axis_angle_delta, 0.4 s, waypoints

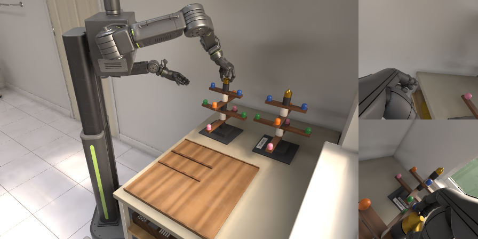R 563 12 304, 0 -1 -100, 84 -54 1, 23, tips 12 22 104, 20 58 105, 5 56 105, -8 35 47, -18 35 43. L 370 260 200, 61 -61 -51, -63 -76 16, 81, tips 13 10 103, 18 -89 104, 3 -90 105, -11 -90 102, -24 -88 86. Base. Camera 257 -1151 742, 5 87 -49, 100 -6 -1

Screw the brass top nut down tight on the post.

right position: 0.0 0.1 0.1; rotation: 0.01 0.03 1.00 18.7; gripper: 2.4; thumb: 0.0 -0.2 0.0; index: 0.0 0.2 0.0; middle: 0.0 0.2 0.0; ring: 0.0 0.0 0.0; little: 0.0 0.0 0.0
left position: 0.0 0.1 0.0; rotation: -0.99 -0.10 -0.05 0.1
